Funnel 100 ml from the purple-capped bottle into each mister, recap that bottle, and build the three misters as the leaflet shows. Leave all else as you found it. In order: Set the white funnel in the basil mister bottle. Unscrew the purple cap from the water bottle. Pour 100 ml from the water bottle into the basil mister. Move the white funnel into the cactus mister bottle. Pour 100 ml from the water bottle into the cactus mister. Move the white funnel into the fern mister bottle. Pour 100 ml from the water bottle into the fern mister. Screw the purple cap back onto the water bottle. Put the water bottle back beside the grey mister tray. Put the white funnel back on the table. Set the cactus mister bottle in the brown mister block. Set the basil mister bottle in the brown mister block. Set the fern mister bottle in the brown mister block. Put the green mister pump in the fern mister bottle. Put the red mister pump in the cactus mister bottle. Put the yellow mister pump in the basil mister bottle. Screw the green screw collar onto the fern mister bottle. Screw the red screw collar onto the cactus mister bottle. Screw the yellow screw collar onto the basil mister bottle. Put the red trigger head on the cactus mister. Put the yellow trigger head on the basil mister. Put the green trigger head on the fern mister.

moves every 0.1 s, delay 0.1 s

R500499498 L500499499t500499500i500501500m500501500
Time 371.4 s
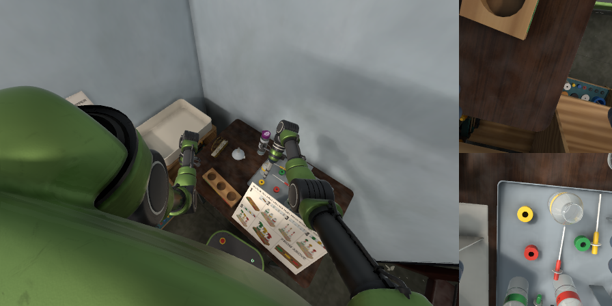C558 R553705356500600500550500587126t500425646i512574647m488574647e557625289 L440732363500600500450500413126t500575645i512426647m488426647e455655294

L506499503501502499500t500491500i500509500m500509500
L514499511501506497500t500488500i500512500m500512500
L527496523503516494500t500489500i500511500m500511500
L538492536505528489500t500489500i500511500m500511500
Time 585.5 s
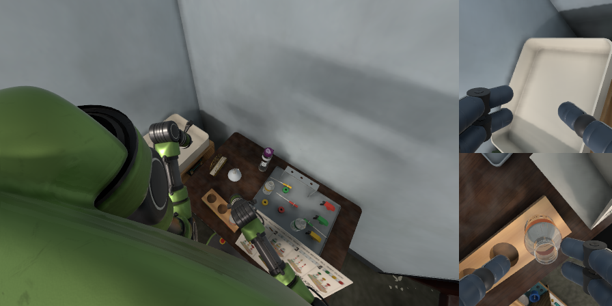C558 R508716300500600496523496403045t500468645i512530647m488530646e557657211 L440659374468563571572565475040t500529645i512472646m488473647e458657266

R559499558499531499500
R565502561499533499500
R568500560501532498500
R571495557502531498500
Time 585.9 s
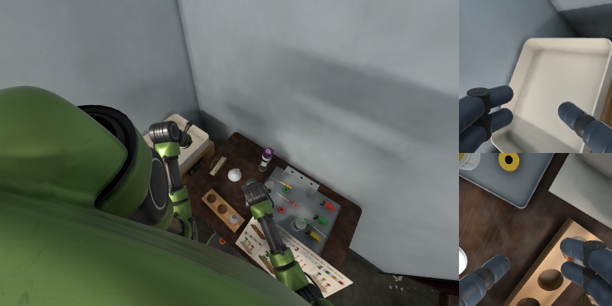C558 R528715320499600495486494401045t500468646i512530647m488530646e551657223 L440659374468563571572565475040t500529645i512472646m488473647e458657266

R571492552503527498500
R569492547504522498500
R559499537504516498500
R547507528504512498500
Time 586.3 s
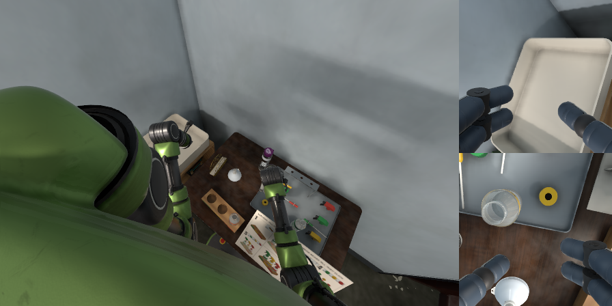C558 R547713334499600497462497407045t500468646i512530647m488530646e551656232 L440659374468563571572565475040t500529645i512472646m488473647e458657266

R530514517
R517517509502505499500
R508513504
hold
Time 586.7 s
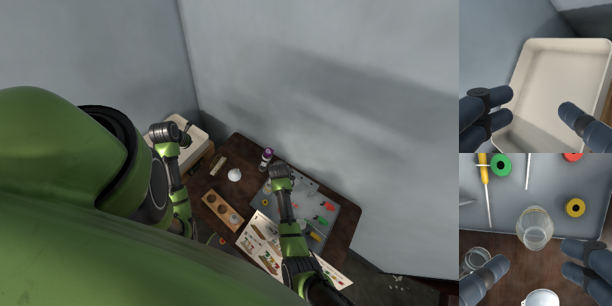C558 R557717340499600500454500411045t500468646i512530647m488530646e552655238 L439659374468563571572565475040t500529645i512472646m488473647e458657266

R501503499
hold
hold
hold
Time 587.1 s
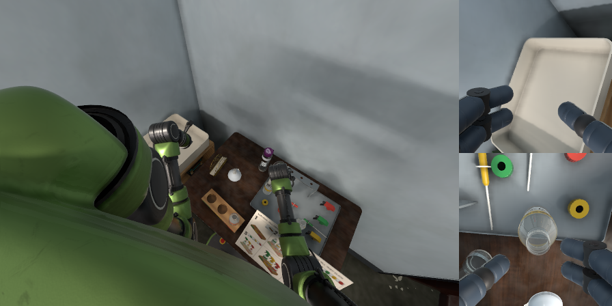C558 R557718341500600500454500411045t500468646i512530647m488530646e552655239 L439659374468563571572565475040t500529645i512472646m488473647e458657266

R500506499
R500513498
R500523498
R500529498
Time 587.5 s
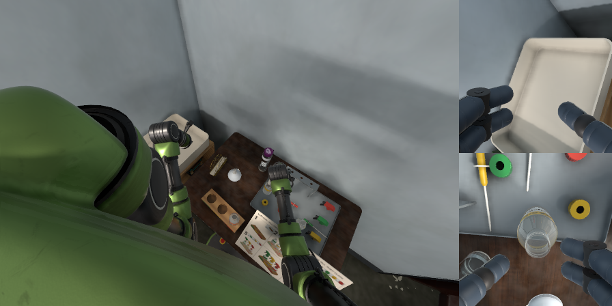C558 R557722341500600500454500411045t500468646i512530647m488530646e552655239 L439659374468563571572565475040t500529645i512472646m488473647e458657266

R500527498
R500520499500500500500
hold
hold
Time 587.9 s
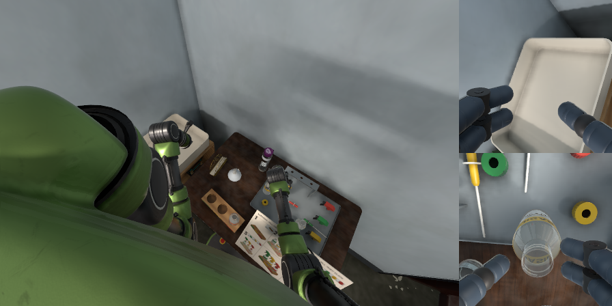C558 R557729340500600500454500411045t500468646i512530647m488530646e552655240 L439659374468563571572565475040t500529645i512472646m488473647e458657266

R500501499
Rt500505500i500496500m500496500
Ri500495500
Rt500506500i500495500m500496500
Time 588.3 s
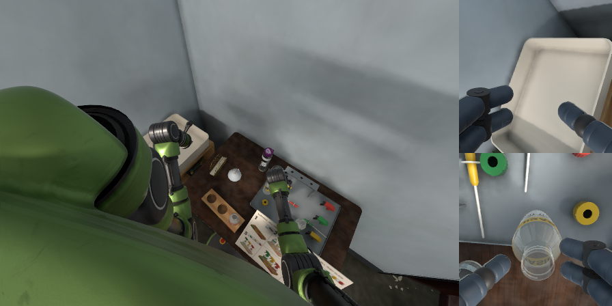C558 R557730341500600500454500411042t500470646i512529647m488529646e552655241 L439659374468563571572565475040t500529645i512472646m488473647e458657266

Rt500506500i500495500m500496500
Rt500506500i500495500m500496500
Rt500506500i500495500m500496500
Rt500506500i500495500m500496500
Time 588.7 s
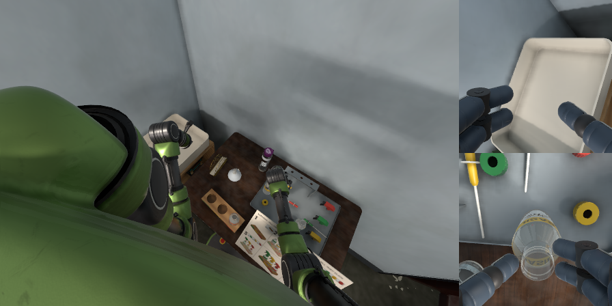C558 R557730341500600500454500411029t500477646i512523646m488524646e552655241 L439659374468563571572565475040t500529645i512472646m488473647e458657266

Rt500506500i500495500m500496500
Rt500506499i500495500m500496500
Rt500500499i500501500m500496501
Ri500500499m500499500
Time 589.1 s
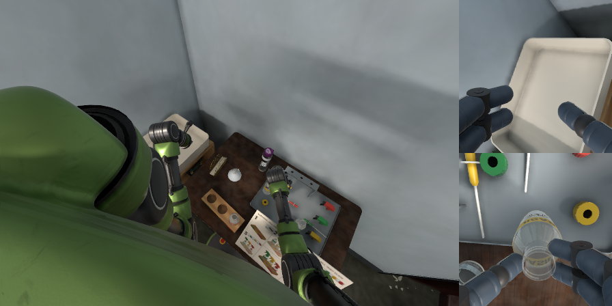C558 R557730341500600500454500411021t500482646i512520647m488520646e552655241 L439659374468563571572565475040t500529645i512472646m488473647e458657266

Rt500510497i500493498m500495499
Rt500518493i500487496m500490496
Ri500487496
R500498499t500515494i500486496m500489496
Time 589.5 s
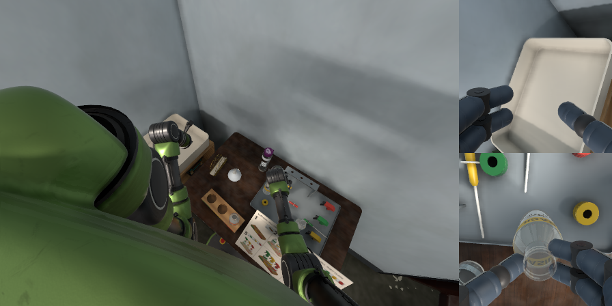C558 R557730340500600500454500411019t500484645i512520647m488519647e552655241 L439659374468563571572565475040t500529645i512472646m488473647e458657266

R500491499i500486495
R500482499m500489496
R500475499t500515494i500485495
R500474499m500488496
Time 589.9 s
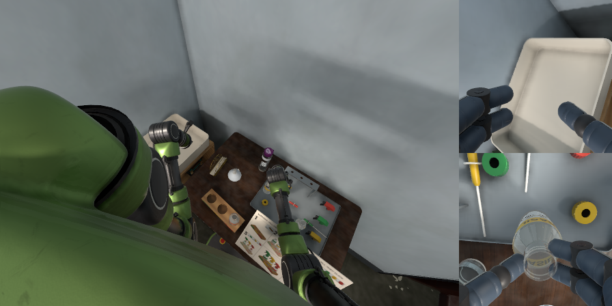C558 R557727340500600500454500411018t500484645i512520647m488519646e552655240 L439659374468563571572565475040t500529645i512472646m488473647e458657266

R500480499t500517493i500484494m500487495
R500488498t500519492i500482493m500486494
Rt500520491i500481493m500485494
hold
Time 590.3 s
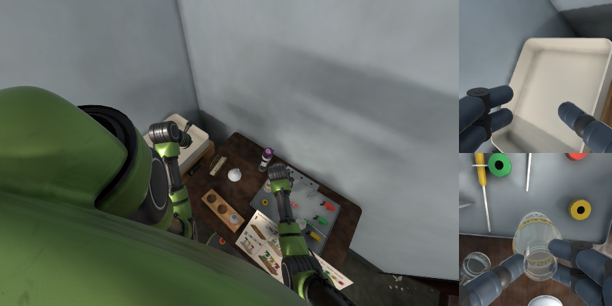C558 R557721341500600500454500411018t500484645i512520646m488518646e552655239 L439659374468563571572565475040t500529645i512472646m488473647e458657266

hold
R499490500500499500500
R495481500500497500500
R483468499500493500500
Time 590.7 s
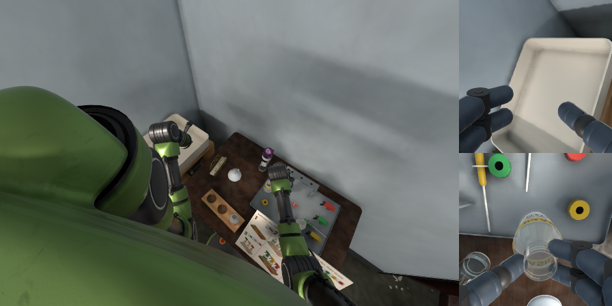C558 R557720340500600500454500411018t500484645i512519646m488518646e552655239 L439659374468563571572565475040t500529645i512472646m488473647e458657266

R468461496500489500500
R451461492500485500500
R439467487499482500500
R431475482499480500500
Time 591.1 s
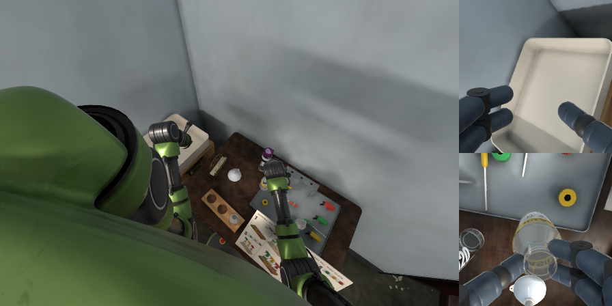C558 R544708339500600500468500405018t500484645i512519646m488518646e550656237 L439659374468563571572565475040t500529645i512472646m488473647e458657266

R428482478499480500500
R427487474499479500500
R427492471499479500500
R428496467499479500500
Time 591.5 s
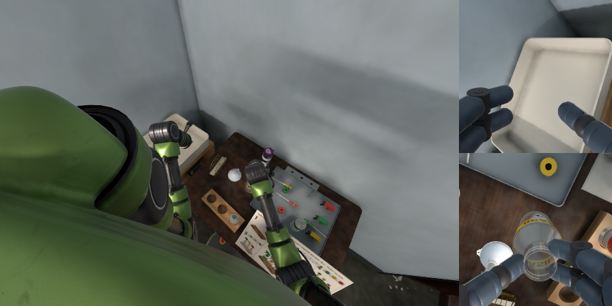C558 R525703333501600499487499401018t500484645i512519646m488518646e548656234 L440659374468563571572565475040t500529645i512472646m488473647e458657266

R429499464500479501500
R432505460500478501500
R436512459500478501500
R445522461500479500500t500519492
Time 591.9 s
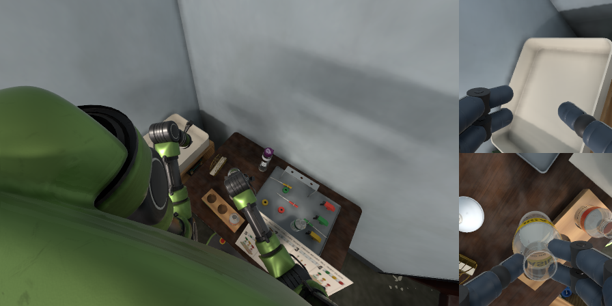C558 R502704322502600499510499400018t500484645i512519646m488518646e546656231 L440659374468563571572565475040t500529645i512472646m488473647e458657266

R457531465499482500500
R472534474499487500500
R485531483500492501500
R494521491500496501500
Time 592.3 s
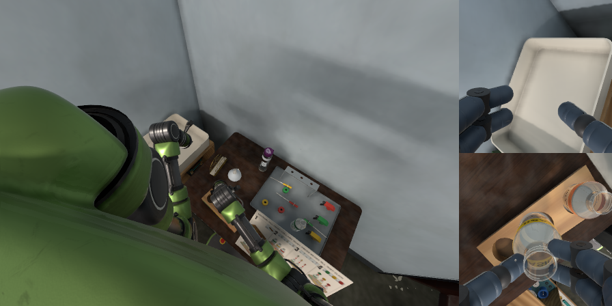C558 R489713312503600499528498404018t500484645i512519646m488518646e545657228 L440659374468563571572565475040t500529645i512472646m488473647e458657266

R498511495500498501500
hold
hold
hold
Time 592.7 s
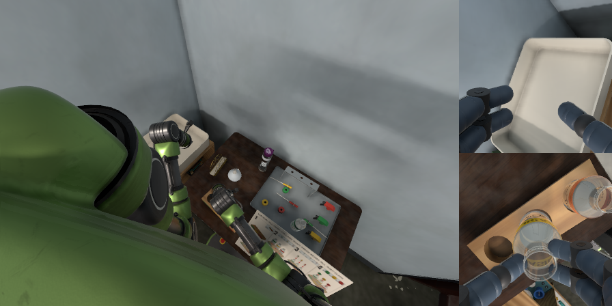C558 R488717311502600499531499405018t500484645i512519646m488518646e546657227 L440659374468563571572565475040t500529645i512472646m488473647e458657266

hold
R500503499
R500508499
R500513499499500500500
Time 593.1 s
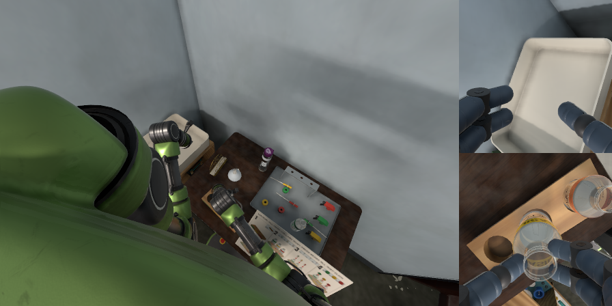C558 R488718311502600499531499405018t500484645i512519646m488518646e546657227 L440659374468563571572565475040t500529645i512472646m488473647e458657266

R500516499
R500514499
R500511499
hold
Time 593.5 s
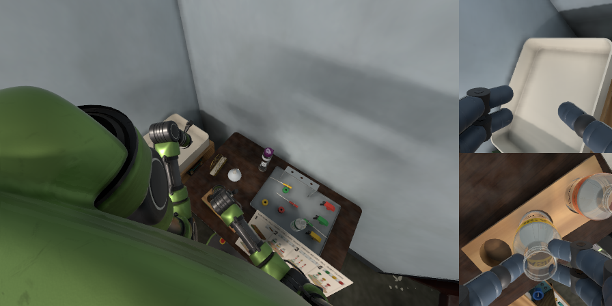C558 R488723311502600498531497405018t500484645i512519646m488518646e545657228 L440659374468563571572565475040t500529645i512472646m488473647e458657266

hold
hold
hold
R500506498
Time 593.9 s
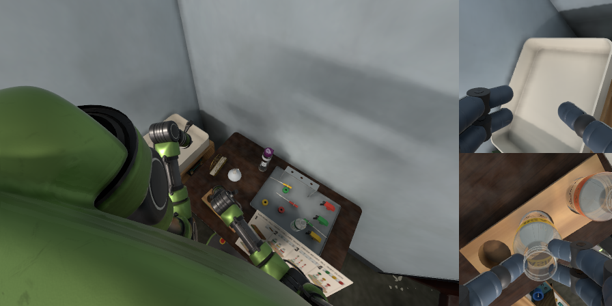C558 R488723311502600498531498405018t500484645i512519646m488518646e545657228 L440659374468563571572565475040t500529645i512472646m488473647e458657266

R500512498
R500515498
R500513499t500514495i500485495m500488496
Rt500505499i500495499m500496499
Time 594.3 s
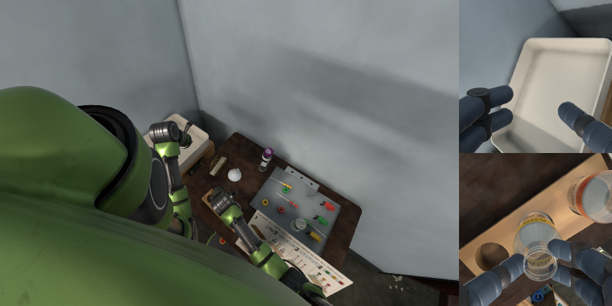C558 R488727311502600498531497405018t500484645i512519646m488518646e545657228 L440659374468563571572565475040t500529645i512472646m488473647e458657266

Rt500499500i500501500m500501500
Rt500498500i500502500m500502500
Rt500497500i500503500m500503500
Rt500496500i500504500m500504500
